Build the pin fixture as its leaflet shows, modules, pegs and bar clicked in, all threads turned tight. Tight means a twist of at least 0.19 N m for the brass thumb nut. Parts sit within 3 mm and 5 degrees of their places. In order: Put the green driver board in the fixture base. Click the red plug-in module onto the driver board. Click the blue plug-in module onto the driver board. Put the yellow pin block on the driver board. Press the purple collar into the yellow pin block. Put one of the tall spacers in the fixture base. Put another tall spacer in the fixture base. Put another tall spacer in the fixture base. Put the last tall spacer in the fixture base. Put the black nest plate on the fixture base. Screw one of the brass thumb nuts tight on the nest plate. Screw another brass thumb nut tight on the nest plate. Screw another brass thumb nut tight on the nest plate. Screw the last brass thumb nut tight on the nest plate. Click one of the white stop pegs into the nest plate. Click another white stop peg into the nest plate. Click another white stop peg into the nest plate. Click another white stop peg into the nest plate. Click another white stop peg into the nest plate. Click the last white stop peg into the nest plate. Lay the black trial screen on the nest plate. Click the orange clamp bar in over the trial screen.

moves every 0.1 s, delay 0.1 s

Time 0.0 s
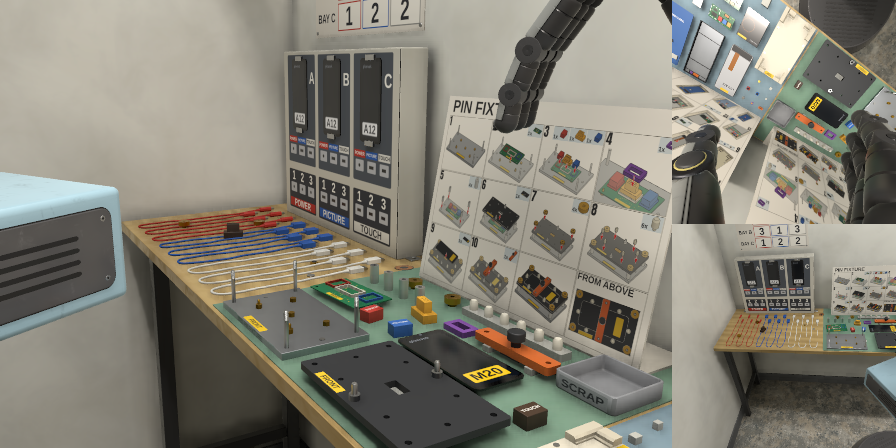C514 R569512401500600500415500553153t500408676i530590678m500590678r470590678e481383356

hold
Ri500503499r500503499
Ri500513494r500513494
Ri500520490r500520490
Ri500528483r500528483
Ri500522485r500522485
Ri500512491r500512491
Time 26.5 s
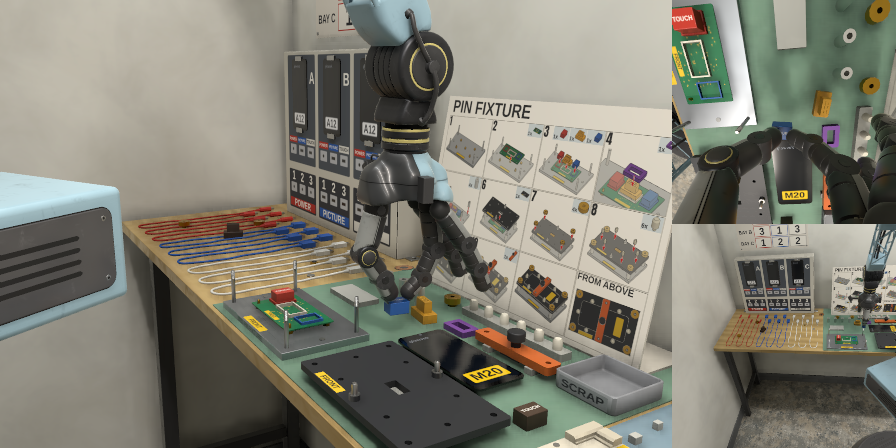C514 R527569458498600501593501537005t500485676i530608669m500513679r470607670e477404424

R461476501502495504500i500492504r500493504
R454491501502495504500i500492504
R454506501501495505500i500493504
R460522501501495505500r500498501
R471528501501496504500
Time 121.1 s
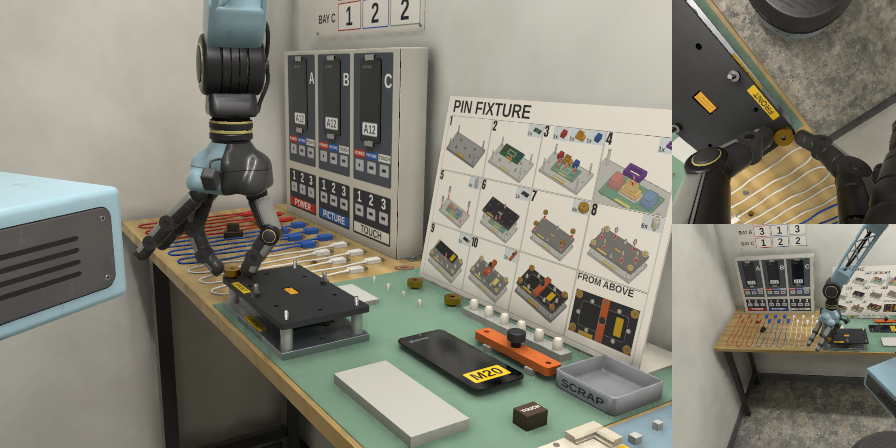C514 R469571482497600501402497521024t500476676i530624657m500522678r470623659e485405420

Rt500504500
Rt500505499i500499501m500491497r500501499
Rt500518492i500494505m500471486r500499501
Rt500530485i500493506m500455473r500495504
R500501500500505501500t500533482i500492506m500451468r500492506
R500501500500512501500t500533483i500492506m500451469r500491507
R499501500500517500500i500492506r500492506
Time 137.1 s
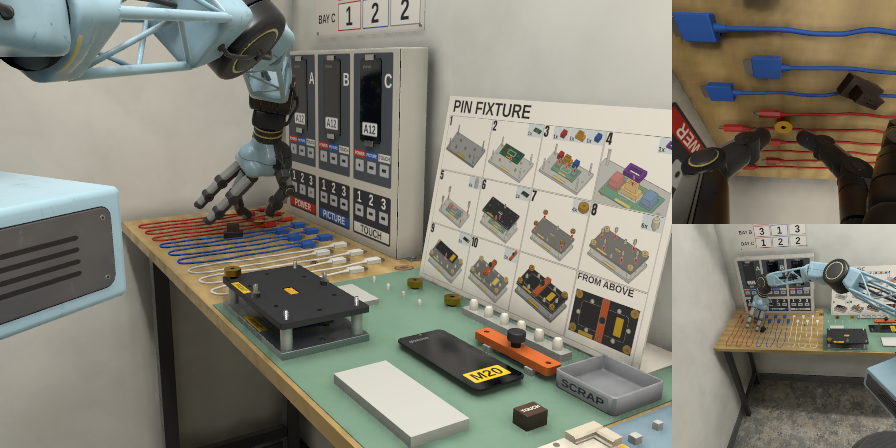C514 R464581609484593533411501454031t500471676i530622659m500526678r470624657e471488473

R501509499
R500506500
R500502500
hold
hold
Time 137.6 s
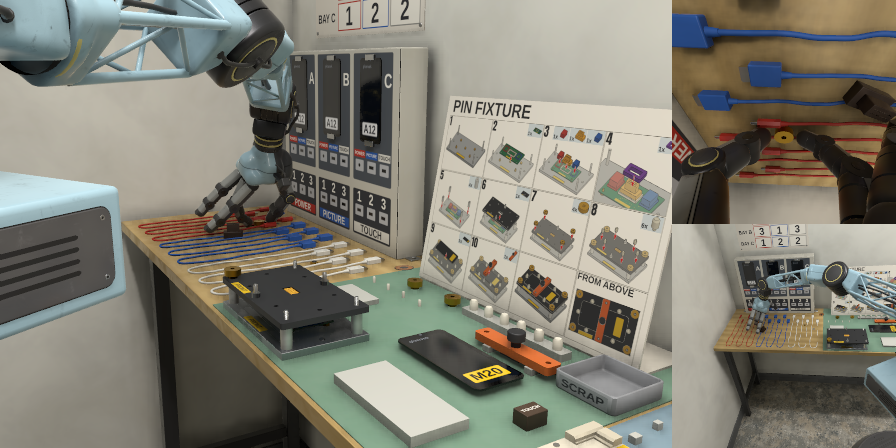C514 R465584609485593533411502454031t500472676i530622659m500526678r470624657e471491474

Rt500502500i500502498m500499500
Rt500504500m500496500
hold
Rt500504500m500496500
Rt500504500m500496500
Rt500501500m500500501
Rt500502499m500496499r500499501
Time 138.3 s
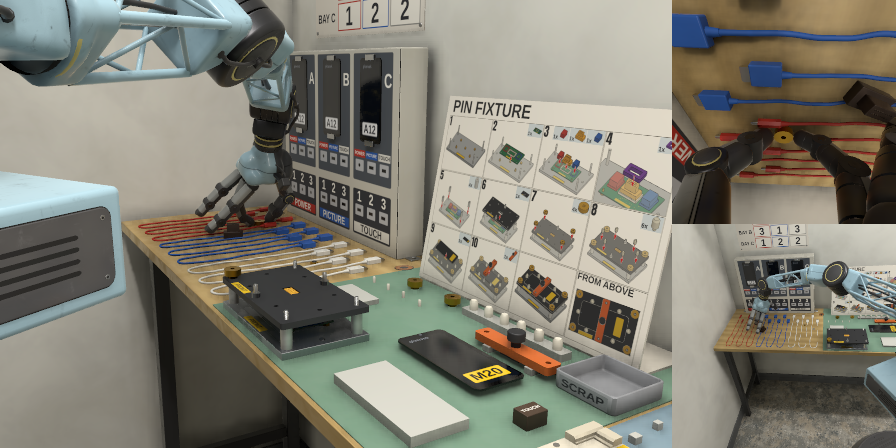C514 R465584609485593533411502454024t500475676i530621660m500522678r470624657e471490474

Rt500505498i500499501m500492497r500494505
R500499500t500507498i500495504m500489496r500493506
R500494500i500492506r500492506
R500484498500501500500t500505499i500491507m500494498r500492506
R501466495500503500500t500503499i500492506m500498499r500492506
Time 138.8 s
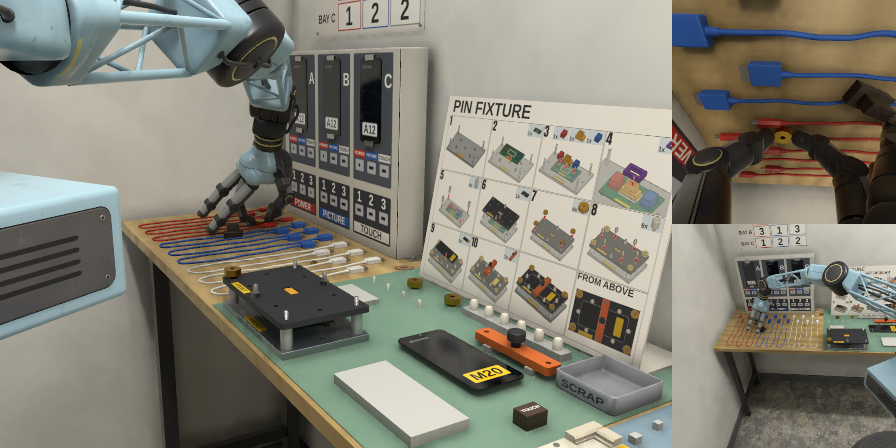C514 R465584609485593533411502454020t500476675i530618663m500519677r470619662e471490474

R503456490500505500500i500495503r500492505
R504463480500507500500i500501499r500492505
R506477471500508500500t500502500m500497500
R508485464499508500500t500498501i500516488m500503502r500517488
R507491471499506501500
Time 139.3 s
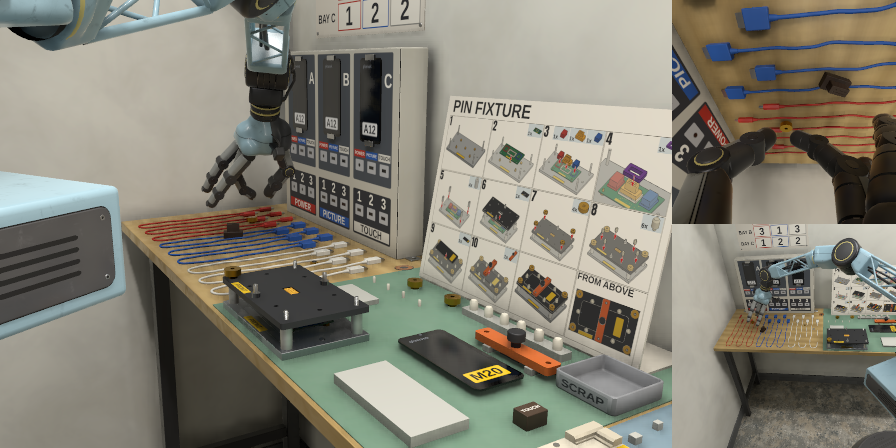C514 R466567601489593536407502464015t500479675i530611668m500517676r470606670e479466466

R503496486t500501500i500508493m500498500r500513490
R501501498t500500501i500503497m500500501r500505495
Rm500498499r500502498
R500499499500500500500m500501501 B504500502
Rt500501500i500505496m500501500 B515500508
